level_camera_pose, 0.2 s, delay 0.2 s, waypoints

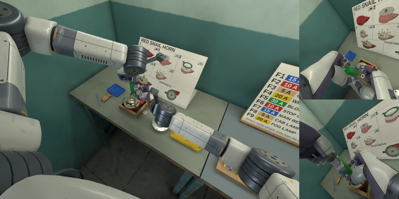R -73 481 483, -87 31 38, 40 0 92, 11, tips 15 27 124, 15 63 125, 7 43 69, -10 40 61, -21 39 55. L -78 439 485, 0 100 0, 45 0 -89, 24, tips 15 -20 124, 15 -74 126, 6 -44 73, -10 -40 64, -21 -39 59. Base. Head 24 48. Camera 646, 0 74 67, 100 0 0
R482620371413531538540500592011t500500500i500500500m500500500r500500500l500500500 L481610371500600500545500411024t500500500i500500500m500500500r500500500l500500500 B500500500 E500500

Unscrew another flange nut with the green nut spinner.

R482620371413531538540500592000t501513497i502488496m500500497r500500498l500501497 L481610371500600500463500407025r500500501 E499500
